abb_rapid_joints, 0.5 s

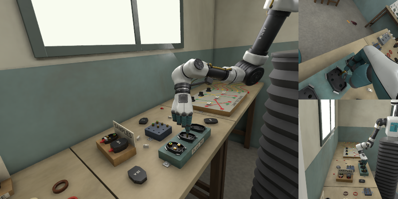R joints -2 20 109 50 -83 -51, 381 -229 85, 0 0 -100, 50 87 0, 0, tips 15 35 124, 17 55 126, 7 45 63, -10 42 56, -22 42 51. Torso joints 455. Base. Camera 639 215 375, -25 -92 -30, -95 28 -9
MoveAbsJ [-1.9,19.9,108.7,49.8,-82.8,-51.5], vmax, fine, tool0;
g_MoveTo 0.3;
Set_thumb [15.1,34.8,124.0];
Set_index [16.6,55.4,125.6];
Set_middle [6.6,44.8,63.0];
Set_ring [-10.5,42.2,56.0];
Set_little [-22.1,41.9,50.9];
Set_torso [455.3];
Set_base [0.0,0.0,0.0];

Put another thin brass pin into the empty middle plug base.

MoveAbsJ [-1.9,19.0,106.6,49.2,-81.6,-53.3], vmax, fine, tool0;
g_MoveTo 0.0;
Set_thumb [16.8,46.5,120.5];
Set_index [18.0,43.8,120.6];
Set_middle [6.5,44.8,62.8];
Set_ring [-10.7,42.4,55.6];
Set_little [-21.7,41.9,51.0];
Set_base [0.0,0.2,0.0];
